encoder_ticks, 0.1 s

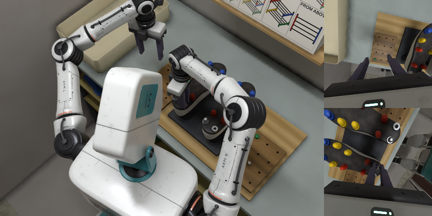R joints 131 -5 -119 80 139 -73 155, 417 61 182, 0 0 -100, -100 -2 0, 16. L joints 108 40 -89 76 100 -106 -137, 528 268 221, 0 0 -100, 10 -99 0, 70. Torso joints 292. Base. Camera -190 -328 1344, 40 33 -85, 52 -85 -8
3542,1996,698,2961,3625,1212,3808,16,3277,2503,1038,2907,3190,841,488,70,292,0,0,2048

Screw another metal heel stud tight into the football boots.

3544,1999,700,2963,3625,1215,3808,31,3277,2504,1038,2908,3190,841,488,70,293,0,0,2048
